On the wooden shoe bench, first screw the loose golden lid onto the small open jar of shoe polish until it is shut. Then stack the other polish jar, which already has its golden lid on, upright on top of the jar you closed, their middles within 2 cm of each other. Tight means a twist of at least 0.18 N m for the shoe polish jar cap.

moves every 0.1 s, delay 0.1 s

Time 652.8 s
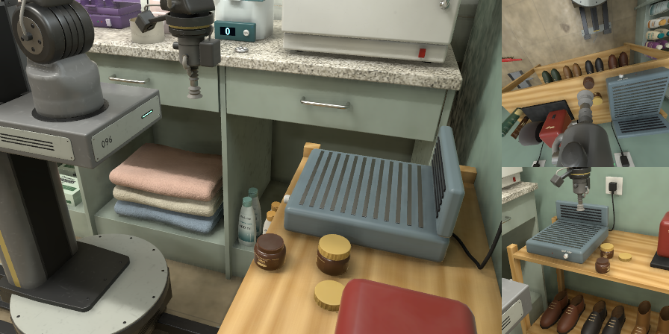C529 R479552412500600500532500595040e421460461

hold
R504501497500495500500
R511503493500486500500
R523508485500473500500
R537512476500460500500
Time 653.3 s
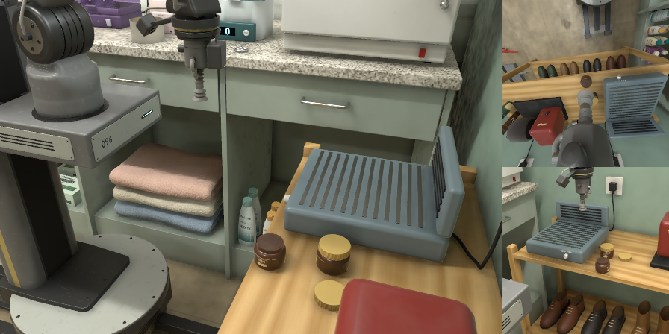C529 R483553409500600500517500599040e423461459

R545516471500454500500
R546519470500452500500
R545521470500451499500
R544523471500451499500
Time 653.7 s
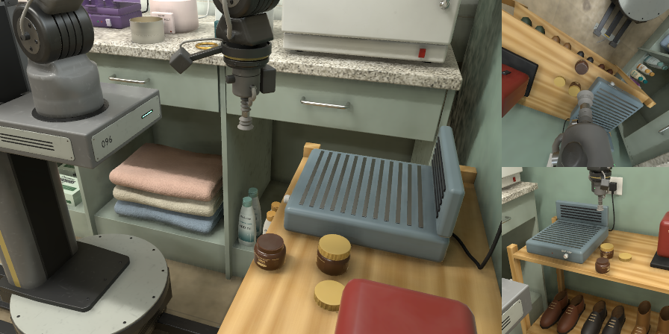C529 R502561396499600501449499586040e439471446

R543526472499451499500
R542530474499452499500
R539535475500452499500
R536540477500451499500
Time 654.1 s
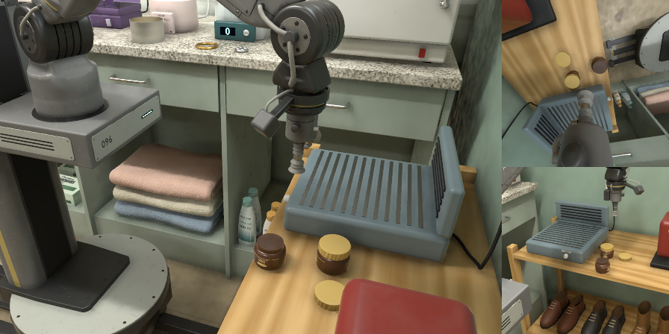C529 R521573384499600500404499528040e452489431

R530544480499451499500
R524549484499451499500
R517550489500452499500
R510548494500454499500
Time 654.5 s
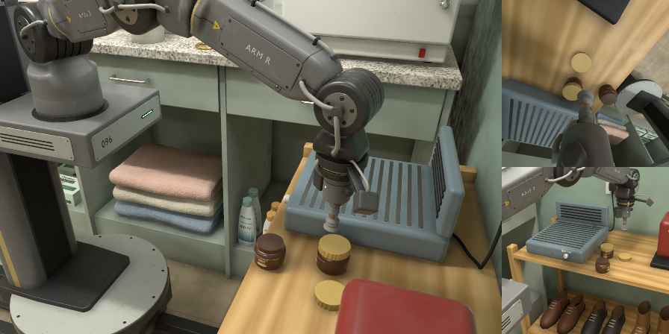C529 R533594376499600501411499455040e462515421

R504538497499464499500
R502527499499479499500e499521494
R501514500500490499500e498513494
R500506500e499505497
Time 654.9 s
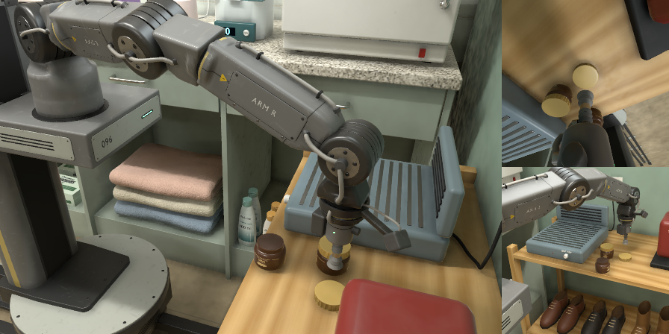C529 R535608375500600500440500420040e464531419

Re500501498
hold
R500500500
hold
hold
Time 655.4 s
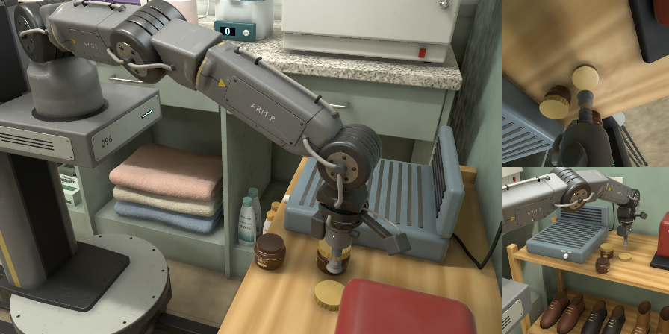C529 R535609375500600500441500419040e463533418

R500504500
R500510499
R501516499
R500521499500500500460
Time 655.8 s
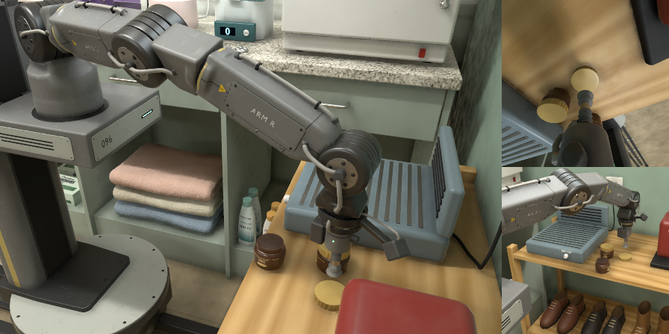C529 R535612374500600500441500419040e464535418

R500521499
R500516500e499518498
R500511500e498513498
R500508499e500509501
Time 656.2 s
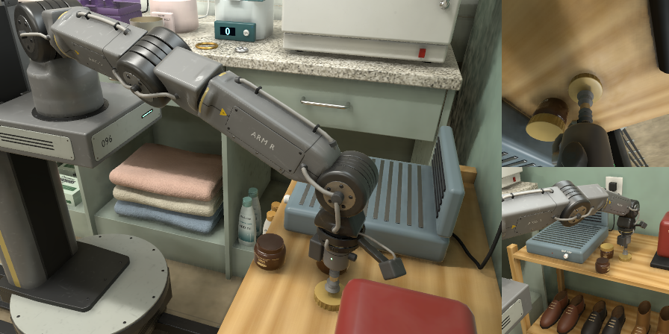C529 R534621374500600500441500419000e464544418

R501506501e500506501
R500503500
hold
R500501500
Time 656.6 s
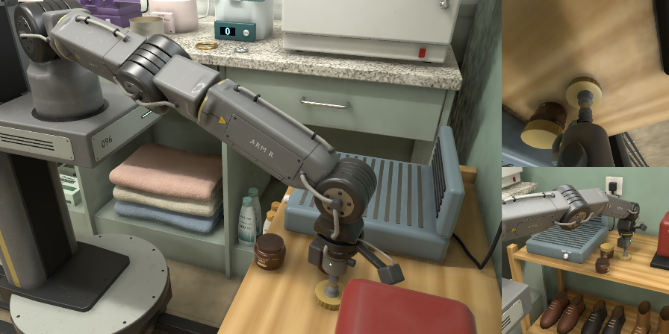C529 R535622374500600500441500419000e464546418

hold
hold
R499495501
R498487502
R491476507500499500500
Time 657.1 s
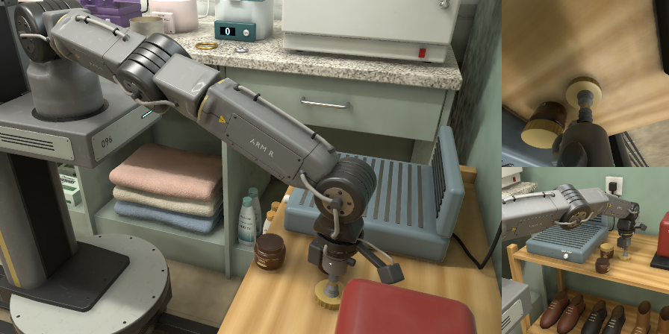C529 R535621374500600500441500419000e464544418

R483470514
R476471520
R472476525
R469481528501499501500
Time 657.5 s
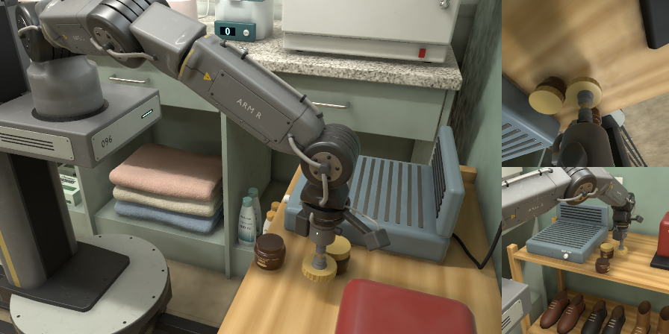C529 R528610380501600499442500419000e456522413

R468486528
R471495526
R475504523501499500500
R485510514
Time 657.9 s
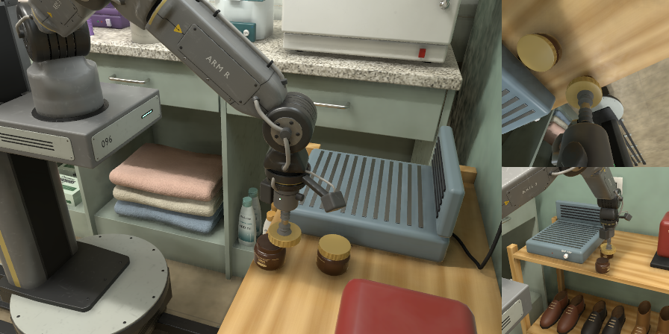C529 R514604392500600500442500418000e447503414

R494511505
R499509501
hold
hold
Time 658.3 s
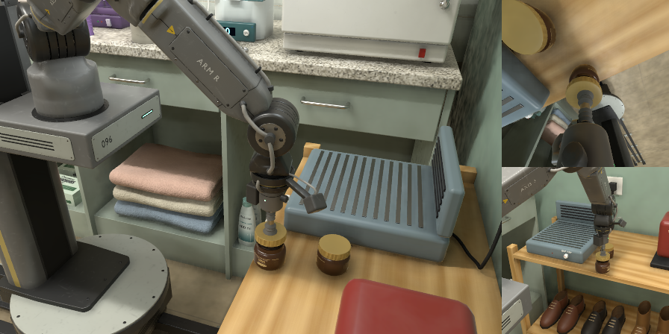C529 R510608396500600501443501418000e446502414

R500500500
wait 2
R500503500
R500506500
R500507500
R500506500
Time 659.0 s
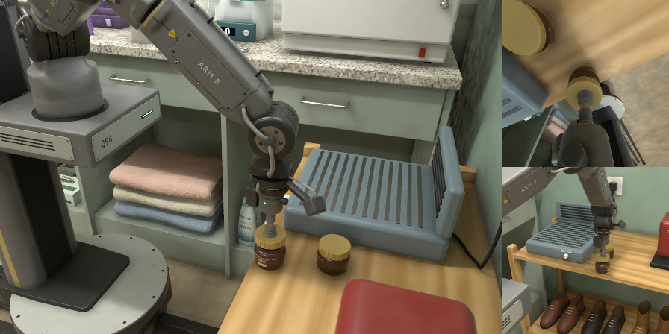C529 R510610396500600501443500418000e447503413

R500505500
R500504500
R500503500
hold
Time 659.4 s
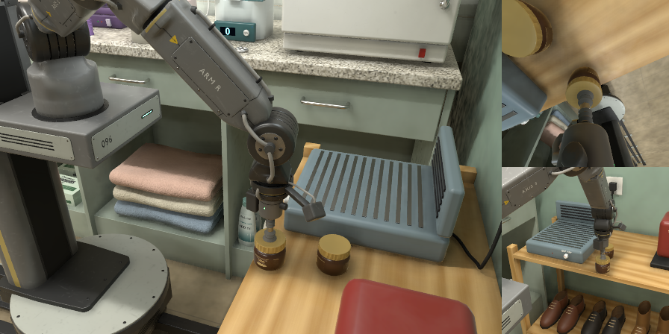C529 R510612396500600500443500418000e447504413

hold
R500505500500507500500
R500507500500515500500
R499509501500527500500
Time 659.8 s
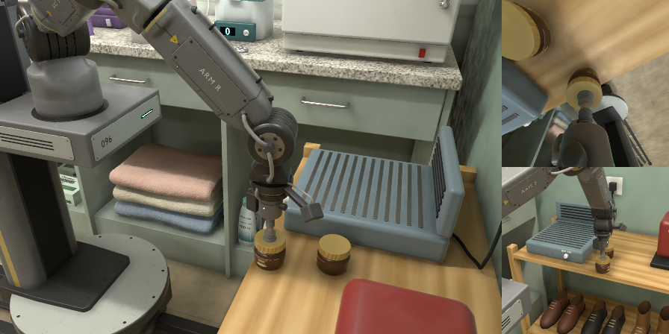C529 R510612396500600500437500422000e448504413

R499510501500539501500
R499510501500548501500
R500509501500554500500
R500508501500557500500
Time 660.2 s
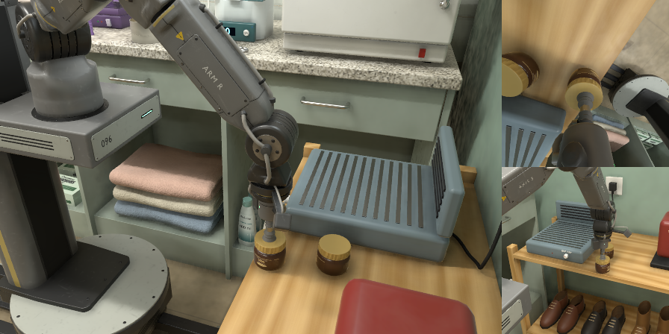C529 R510613396501600500401501484000e452502419

R500508501501557501500
R500508501501557501500
R500508501500557500500
R501507501500557500500
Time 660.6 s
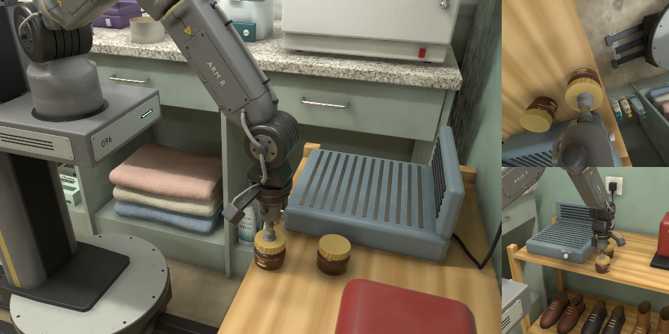C529 R510614397501600500417500556000e456501423

R501507501500557501500
R501507501500558501500
R501507500501557500500
R501507500501557500500
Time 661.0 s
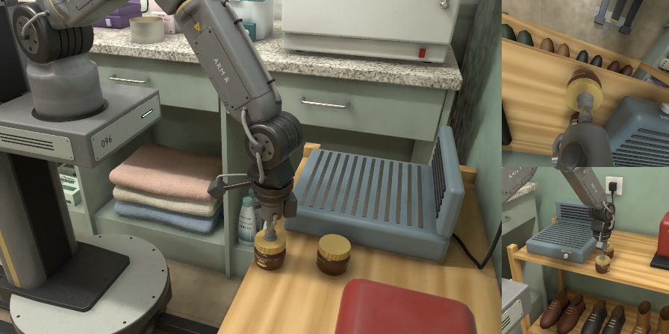C529 R511614397500600500490500599000e461500431

R501507500500557500500
R501507500500557500500
R501507499500557500500
R501507499500557500500
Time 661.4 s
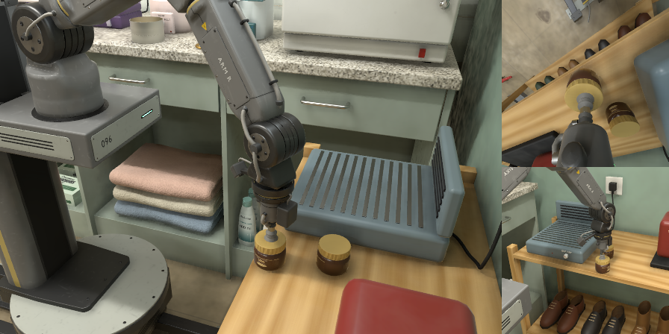C529 R511614397500600500569500572000e466501437

R500507499501557500500
R500508499501557500500
R500510499500557501500
R499511499500557501500
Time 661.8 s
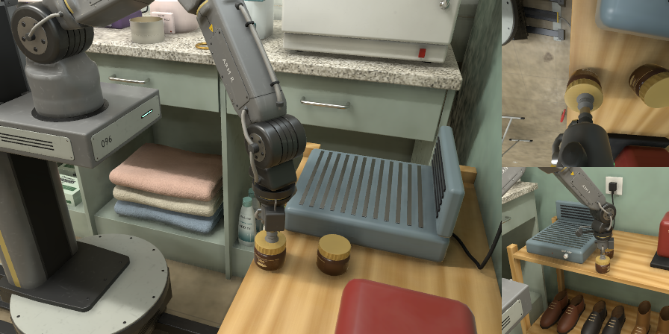C529 R511614396500600500600500494000e470504443

R499513499500557500500
R499514499500558500500
R498516500500558500500
R498517500501557501500
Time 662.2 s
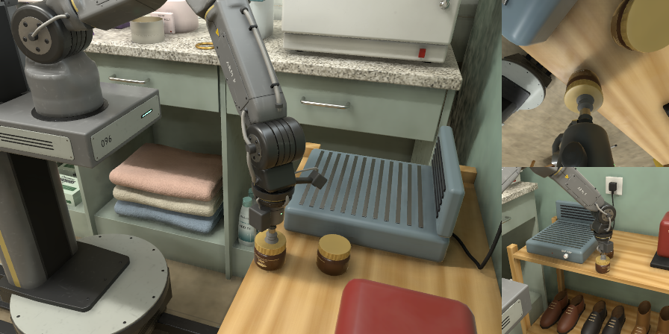C529 R511615396501600500560499420000e475507449

R498517500501556501500
R498517501500553501500
R498517501501549501500
R498517501501544501500e508519509
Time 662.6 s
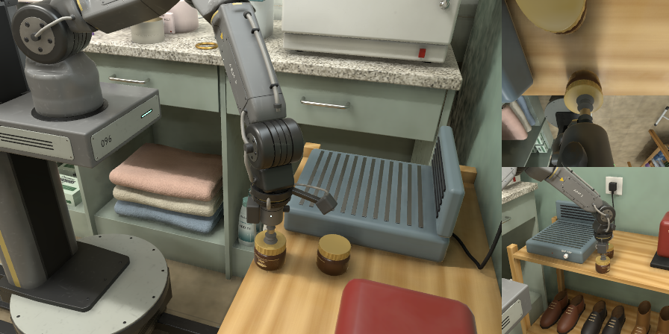C529 R511615396501600499482499402000e478511455

R499517501501539501500
R499517501501533501500
R498517502501527501500
R497517502501520501500
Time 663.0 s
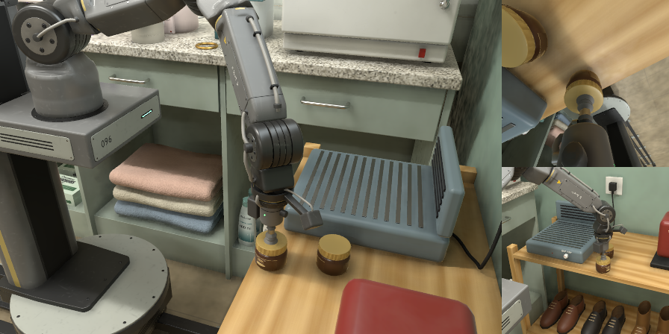C529 R511615396501600499431500427000e480515459

R498517502501514501500
R498517503501508501500
hold
hold
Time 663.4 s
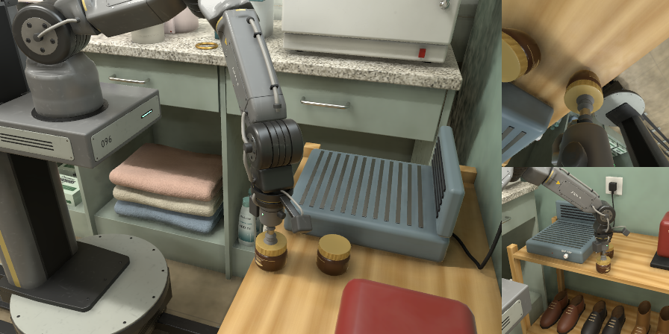C529 R511615396501600499423500436000e480515460

R498513503501502501530
R498509503
R498504503
R498499502
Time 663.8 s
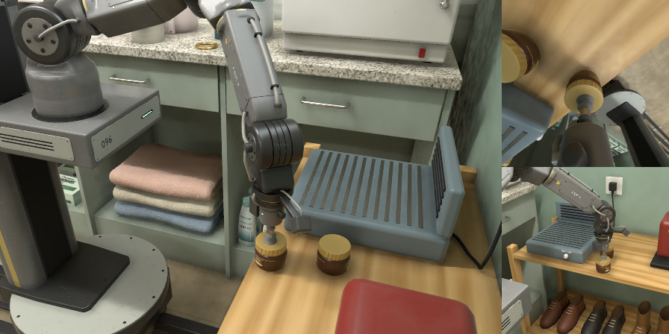C529 R511615396500600500422500437000e480515460

R499491501
R501484501500500500500
R507478500500498500500
R516473499500496500500
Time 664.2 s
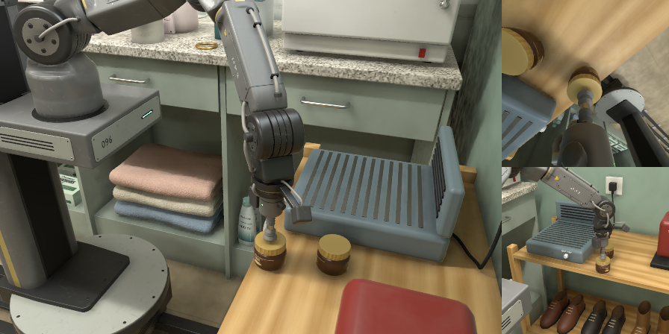C529 R512608396500600500423500436040e479511462

R533475497500493500500
R547480496500491500500
R549490495500491500500
R544498496500491499500
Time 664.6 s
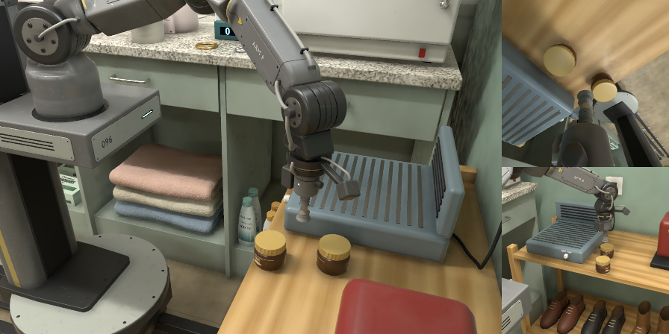C529 R527599394500600500430500428040e479513460

R531505497500493499500
R517509499
R507508500500499500500
R502504499
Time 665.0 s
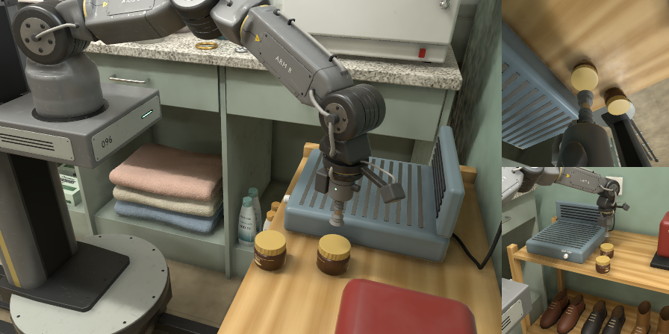C529 R539602393500600500436500423040e481524453

R500502499
hold
hold
hold
R500505501
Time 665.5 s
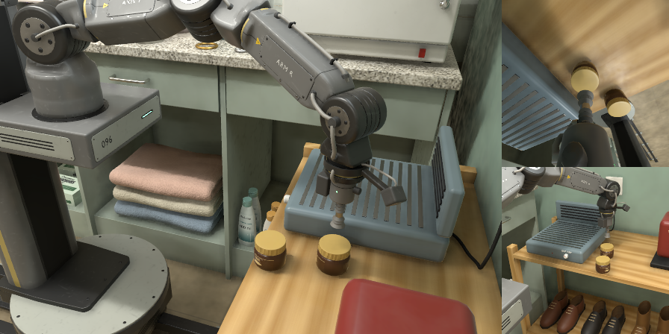C529 R539602393500600500436500423040e481525452

R500511501
R500516500
R500517500500500500460
R500516500
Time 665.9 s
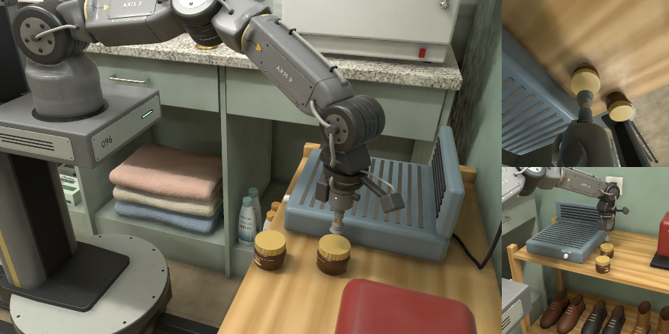C529 R539606393500600500436500423040e481527452

R500512500
R500509500
R500507500
R500504500
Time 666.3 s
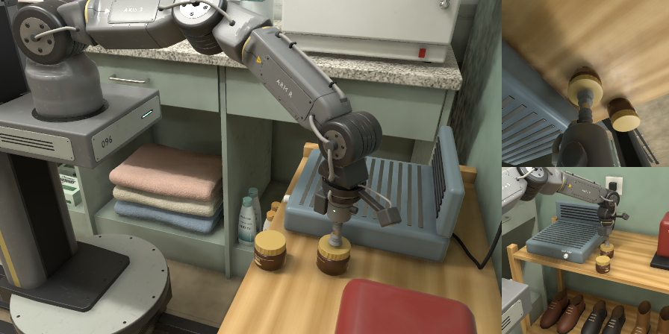C529 R539613393500600500436499423000e481531451

R500502500
hold
hold
R499497500e501499502
R498490500e500493505
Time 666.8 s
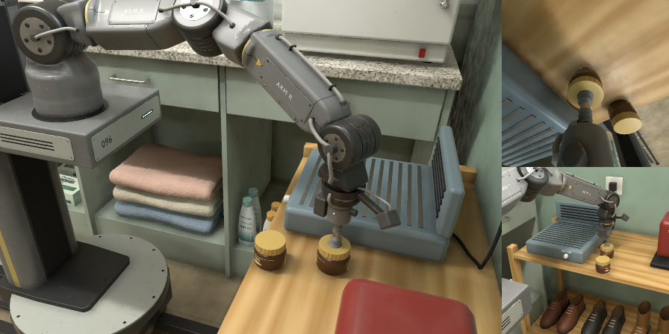C529 R539613393500600500436500423000e481531451

R493479501e500482508
R487471501e498472511
R479469502e496466515
R471472503e494465518
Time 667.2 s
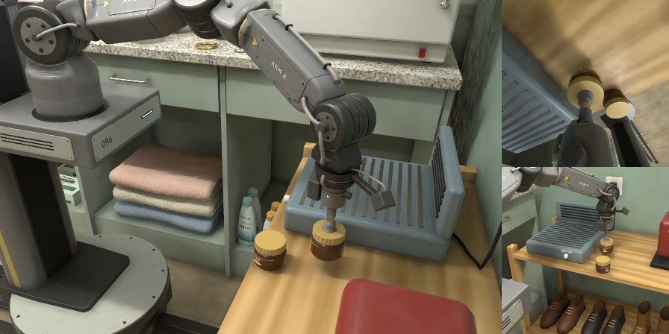C529 R534603394500600500436500423000e481523454

R465477503e492466517
R462483503e490468514
R463490503e491474511
R467497503e493481508
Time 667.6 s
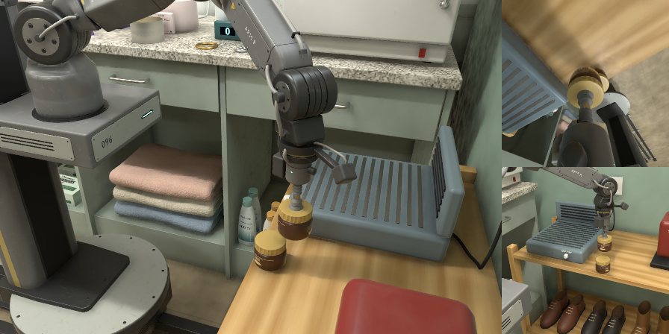C529 R519594395500600500436500423000e478508462

R479503503e496491504
R490507501e499499500
R496506500e501502499
R499503500
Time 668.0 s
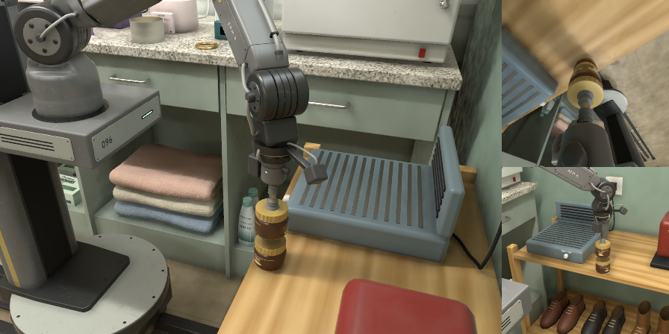C529 R510596396500600500436500423000e476503464

hold
hold
hold
R500502500
R500505499
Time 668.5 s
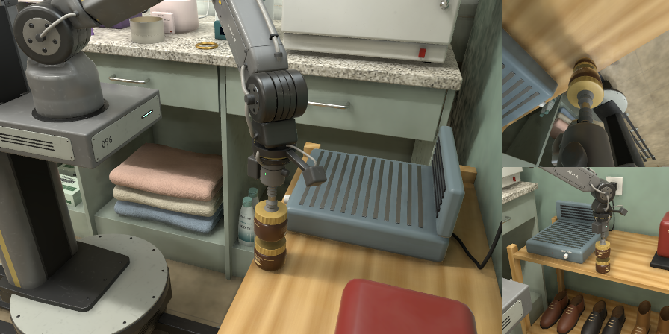C529 R511596396500600500436500423000e476503464

R500506499
R500506500
R500506500
R500505500
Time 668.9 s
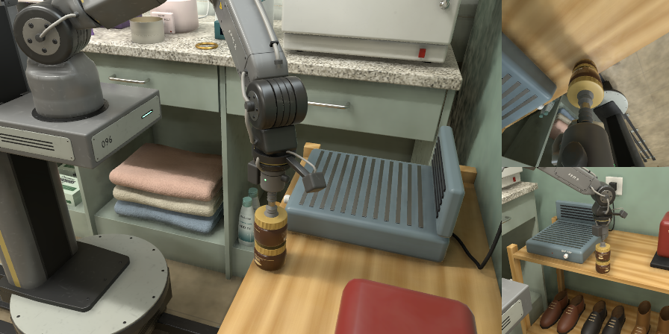C529 R511599396500600500436500423000e476505463

R500503500
R500503500500500500530
hold
hold
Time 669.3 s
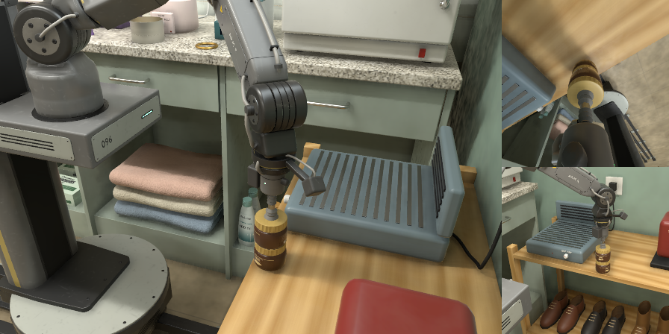C529 R511600396500600500436500423000e477506463

hold
hold
hold
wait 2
R500496500
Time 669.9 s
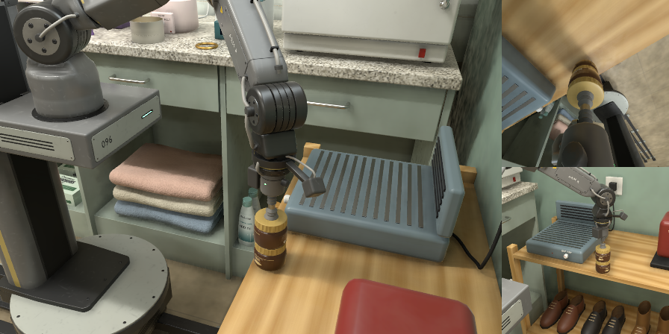C529 R511601396500600500436500423040e477506463

R500491500
R498482501
R496474501
R492469503
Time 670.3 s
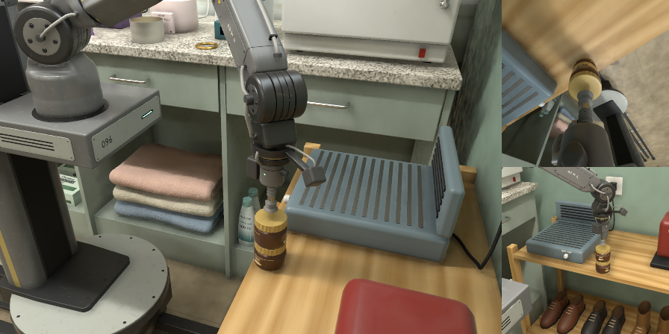C529 R510595397500600500436500423040e476503464

R488467504
R485472505
R485480505
R490488503
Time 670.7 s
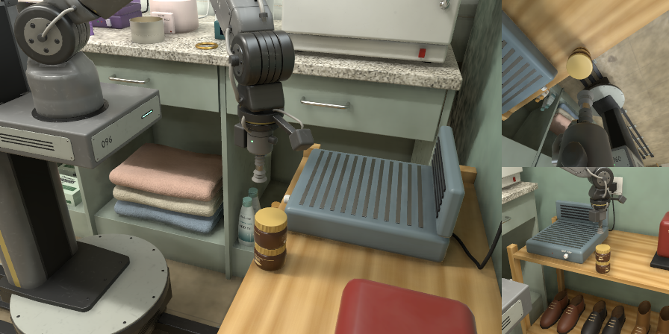C529 R505582398500600500436500423040e470493468

R495495501
R498499501
hold
R500500500
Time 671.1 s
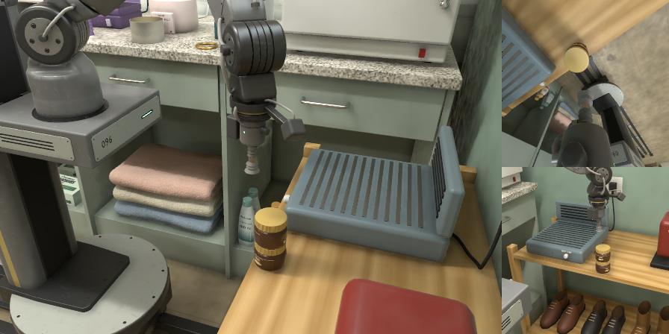C529 R502580399500600500436500423040e468490469

hold
hold
hold
hold
